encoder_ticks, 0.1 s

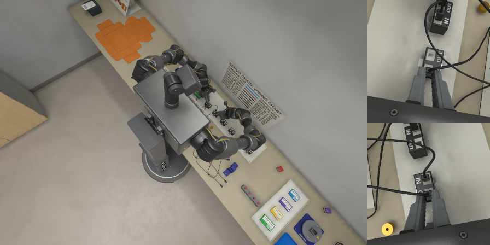R joints 56 24 -95 77 -42 -6 44, 487 -81 857, 1 47 -88, 100 -2 0, 12. L joints 57 22 -96 75 -43 -5 43, 488 69 855, -1 -47 -88, -100 1 0, 12. Torso joints 930. Base. Camera -178 -281 2284, 25 21 -94, 77 -64 6
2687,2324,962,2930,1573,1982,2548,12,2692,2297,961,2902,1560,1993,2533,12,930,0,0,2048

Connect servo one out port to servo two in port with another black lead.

2683,2317,959,2911,1576,1988,2541,0,2686,2291,958,2883,1567,2000,2523,0,929,0,0,2048
